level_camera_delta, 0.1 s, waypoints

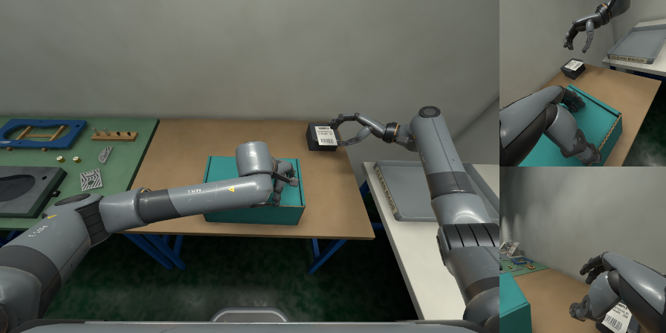R 302 503 533, -75 66 4, -33 -42 85, 54, tips 17 16 124, 28 92 125, 6 81 125, -16 81 121. L 99 543 338, 15 97 -19, -46 -10 -88, 82, tips 17 3 124, 28 -95 125, 6 -96 125, -17 -96 121. Base. Head 0 52. Camera 711, 0 79 62, 100 0 0

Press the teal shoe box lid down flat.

R517491512509504498497t500499500i499495499m500497500r500498500 L500505499498500500501t500500500i500500500m500500500r500500500 B500500500
